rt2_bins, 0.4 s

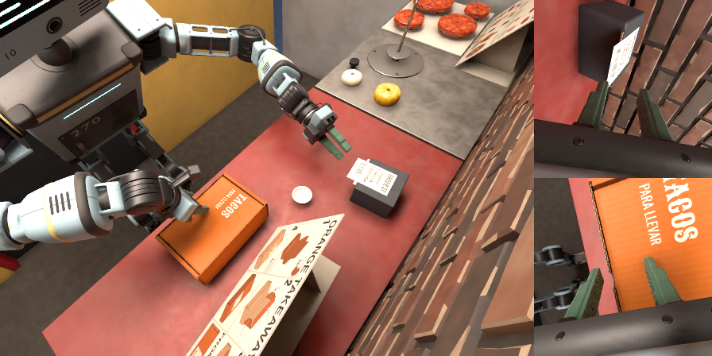R 549 1 895, -8 42 -91, 100 1 -9, 51. L 751 367 911, 95 -13 -30, 31 5 95, 36. Base. Camera 942 -113 1543, -39 38 -84, 75 66 -5

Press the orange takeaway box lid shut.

0 144 112 155 131 124 115 223 137 126 117 131 104 127 171 128 128 128
